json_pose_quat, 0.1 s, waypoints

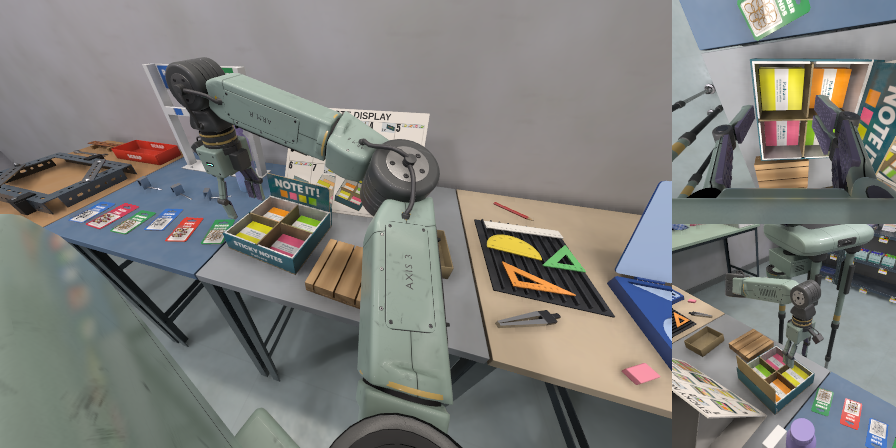R 459 490 138, 5 1 -100, 98 19 5, 72. Base. Camera 225 50 444, 62 45 -64, 58 -81 0
{"arm": {"position": [0.459, 0.490, 0.138], "rotation": [0.018, 0.637, 0.770, 0.020], "gripper": 0.072}, "base": [0.000, 0.000, 0.000]}

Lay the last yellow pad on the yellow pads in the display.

{"arm": {"position": [0.452, 0.489, 0.171], "rotation": [0.015, 0.634, 0.773, 0.021], "gripper": 0.110}}
